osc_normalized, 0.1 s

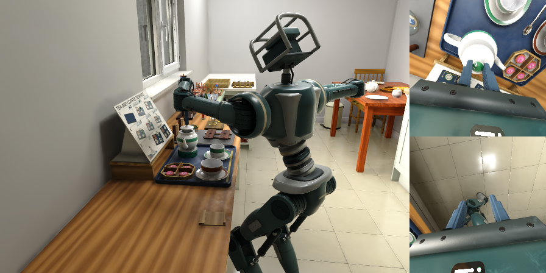R 240 -421 873, 0 0 -100, -71 -71 0, 49. L 584 93 948, 0 0 -100, -82 58 0, 22. Base. Camera -688 1079 1411, 71 -62 -33, -66 -75 -2

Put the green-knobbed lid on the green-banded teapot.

[0.000, 0.000, 0.000, 0.000, 0.000, 0.000, 0.10, 0.000, 0.000, -0.029, 0.000, 0.000, 0.000, 0.78, 0.000, 0.000, 0.000]
